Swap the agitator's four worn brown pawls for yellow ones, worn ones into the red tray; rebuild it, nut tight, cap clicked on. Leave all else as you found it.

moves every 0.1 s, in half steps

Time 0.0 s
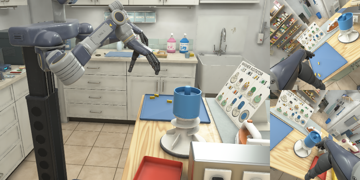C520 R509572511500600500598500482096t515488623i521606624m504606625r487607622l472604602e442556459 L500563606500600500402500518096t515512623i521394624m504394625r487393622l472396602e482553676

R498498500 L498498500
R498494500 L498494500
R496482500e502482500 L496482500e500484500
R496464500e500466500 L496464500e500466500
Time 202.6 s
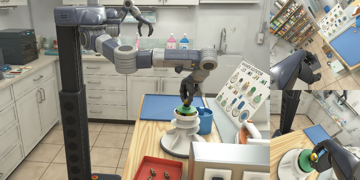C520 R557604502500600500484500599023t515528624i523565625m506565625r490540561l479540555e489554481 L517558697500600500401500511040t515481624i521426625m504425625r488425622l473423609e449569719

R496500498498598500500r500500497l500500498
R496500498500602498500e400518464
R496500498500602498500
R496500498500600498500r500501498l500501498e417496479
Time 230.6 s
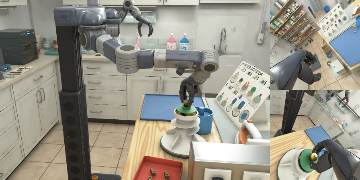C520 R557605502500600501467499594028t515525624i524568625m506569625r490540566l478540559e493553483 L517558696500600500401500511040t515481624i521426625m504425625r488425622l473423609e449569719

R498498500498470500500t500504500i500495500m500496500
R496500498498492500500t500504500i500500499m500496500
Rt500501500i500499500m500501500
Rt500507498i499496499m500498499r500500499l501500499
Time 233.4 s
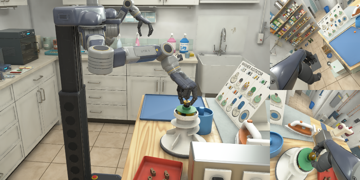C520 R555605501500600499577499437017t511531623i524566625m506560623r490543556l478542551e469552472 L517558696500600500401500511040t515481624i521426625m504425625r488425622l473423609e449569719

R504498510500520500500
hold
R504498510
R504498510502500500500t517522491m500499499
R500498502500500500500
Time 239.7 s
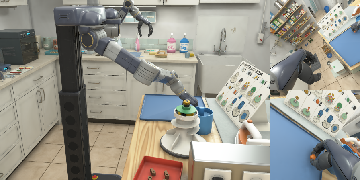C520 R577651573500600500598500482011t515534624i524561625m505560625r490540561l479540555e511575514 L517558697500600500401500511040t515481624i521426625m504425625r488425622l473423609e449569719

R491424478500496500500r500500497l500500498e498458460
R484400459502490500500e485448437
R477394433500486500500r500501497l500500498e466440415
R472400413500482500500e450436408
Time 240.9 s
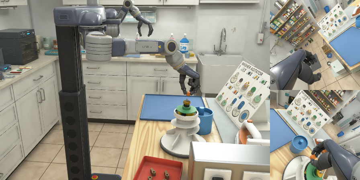C520 R560597515500600500598500519011t515534624i523561625m505560625r490543556l478542551e468541472 L517558696500600500401500511040t515481624i521426625m504425625r488425622l473423609e449569719

R472460413500484500500e435498489
R479482435500490500500
R488506462
R493522484500498502500
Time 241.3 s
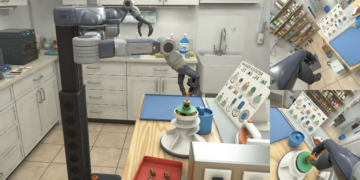C520 R556595503500600500597500525011t515534624i523561625m505560625r490543556l478542551e457542470 L517558696500600500401500511040t515481624i521426625m504425625r488425622l473423609e449569719

R498516494
hold
Rt500518493
hold
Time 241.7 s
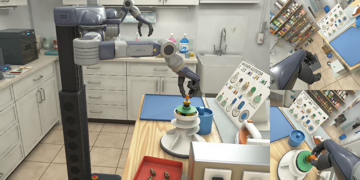C520 R556596502500600500597500525011t514534624i523561625m505560625r490543556l478542551e457543470 L517558696500600500401500511040t515481624i521426625m504425625r488425622l473423609e449569719

hold
hold
hold
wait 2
R496498502
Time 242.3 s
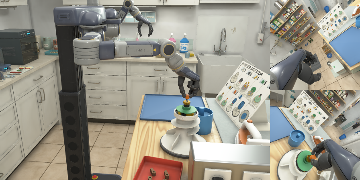C520 R556596502500600500597500525011t514534624i523561625m505560626r490543556l478542551e457543470 L517558696500600500401500511040t515481624i521426625m504425625r488425622l473423609e449569719

hold
hold
hold
R498502502
R498506502
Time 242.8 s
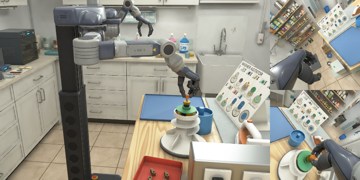C520 R556596502500600500597500525011t514534624i523561625m505560626r490543556l478542551e457543470 L517558696500600500401500511040t515481624i521426625m504425625r488425622l473423609e449569719

R498508502
R498508500
R498506500
R496506500
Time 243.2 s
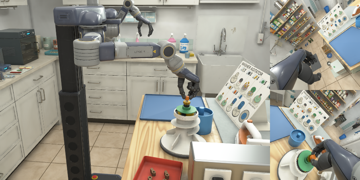C520 R556598503500600500597500525011t513534624i523561625m505560626r490543556l478542551e457544470 L517558696500600500401500511040t515481624i521426625m504425625r488425622l473423609e449569719

Rt503518494i498490496
hold
hold
R498504500t503521492i499489496m500489495
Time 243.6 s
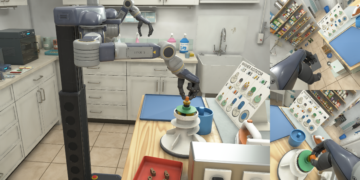C520 R556599503500600500597500525011t514534624i523561625m505560625r490543556l478542551e457545470 L517558696500600500401500511040t515481624i521426625m504425625r488425622l473423609e449569719

R498508500t503522492
R496510502i498488496
R496512502
R496516502
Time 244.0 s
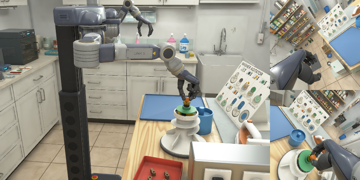C520 R556600503500600500597500525011t514534624i523560625m505559625r490543556l478542551e457546470 L517558696500600500401500511040t515481624i521426625m504425625r488425622l473423609e449569719

R496518500e500504500
Re500502500
hold
hold
R496510502t503517494i499492497m500492496
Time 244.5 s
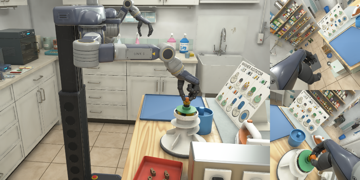C520 R556600503501600500597499525011t513534624i523560625m505559625r490543556l478542551e457546470 L517558697500600500401500511040t515481624i521426625m504425625r488425622l473423609e449569719

R496504502t501506498i500497499m500497499
R496500502t500499500i500501500m500501500
R496498502t500498500i500502500m500502500
R496498502t500497500i499503500m500503500
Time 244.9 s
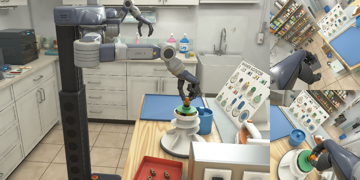C520 R556600503500600500597500525014t513531624i523561625m505561625r490543556l478542551e458545470 L517558696500600500401500511040t515481624i521426625m504425625r488425622l473423609e449569719

R496494502t500496500i500504500m500504500
R498476504t501495500i500506500m500507500r500498504l501498502
R504462510m501507500r500499503l500499503e510474502 Le500500502
R521468529t501490500i500510500m501511500r500498507l501498506
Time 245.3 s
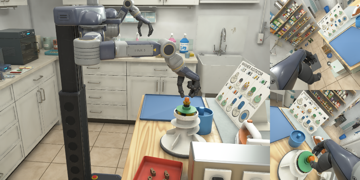C520 R557595504500600500597500525025t514527624i523567625m505568625r490542558l478541553e458542470 L517558696500600500401500511040t515481624i521426625m504425625r488425622l473423609e449569719

R540486552t501492500l500499504
R557520576r500499503
R568552591r500500502l500500502e599512526
R572568595r500500502e606520536
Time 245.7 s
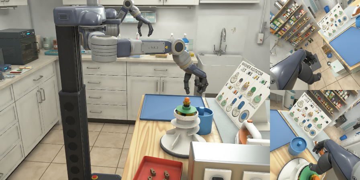C520 R569599519499600500597501525041t515519624i523575625m506576625r490541563l478540557e476542474 L517558696500600500401500510040t515481624i521426625m504425625r488425622l473423609e449568719

R568572593e602530548
R557568584r500500502l500500501e586536548
R547560566e570534547
R528552539e541532532
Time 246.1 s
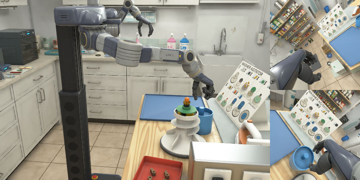C520 R582614537499600500597501525042t515519624i523575625m506576625r490541565l478540558e495549484 L517558697500600500401500511040t515481624i521426625m504425625r488425622l473423609e449569719

R511538516l501499501e517522515
R500520502
R498506498500500498500
R496500498
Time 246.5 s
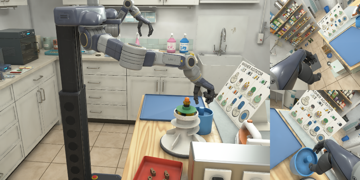C520 R584620540500600500597500525042t515519624i523575625m506576625r490541566l479539559e497552486 L517558696500600500401500511040t515481624i521426625m504425625r488425622l473423609e449569719

R496500498
hold
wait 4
R498498498
hold
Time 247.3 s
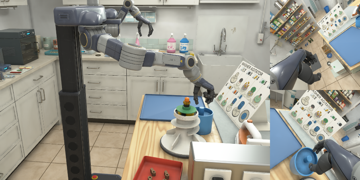C520 R584620539500600500597500525042t515519624i523575625m506576625r490541566l479539559e497552486 L517558697500600500401500511040t515481624i521426625m504425625r488425622l473423609e449569719

hold
R498512498
R496528498
R496540500
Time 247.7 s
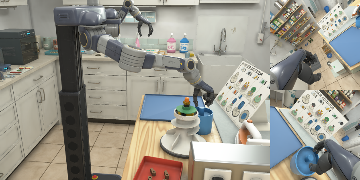C520 R584624539500600500597500525042t515519624i523575625m506576625r490541566l479539559e497554486 L517558697500600500401500511040t515481624i521426625m504425625r488425622l473423609e449569719

R498544500t500503500i501497500m500496500
R498536500t500511500i501489500m500489500
R496524500t500511500m500489500
R496512500t500510500i500490500m500490500
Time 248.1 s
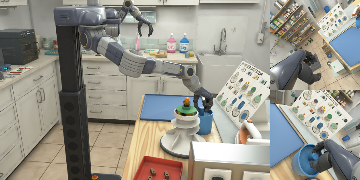C520 R584631540500600500597500525023t515528624i524566625m506566625r490541566l479539559e497559488 L517558697500600500401500511040t515481624i521426625m504425625r488425622l473423609e449569719

Rt501502500i499499500m500499500
Rt501507498i499498499m500497498r500500498l500501498
R498500498t502515495i498494498m500494497r500500497l500500497
Rt502518494i499491497m500492496
Rt502518494i499490497m500490497r500500497l501500498
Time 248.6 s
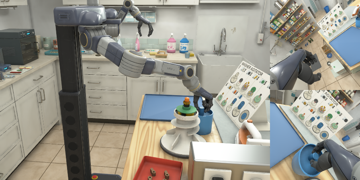C520 R584631539500600500597500525019t515531623i524565625m506565624r490540563l479539557e497559488 L517558697500600500401500511040t515481624i521426625m504425625r488425622l473423609e449569719

R498494500i499489497r500500497l501501498e506488502
R498478500t501517495l501501498e506482500
R498456498i498490497r500500497l500500498e500476494
R490424488t501518494i498491497l500500498e487460483
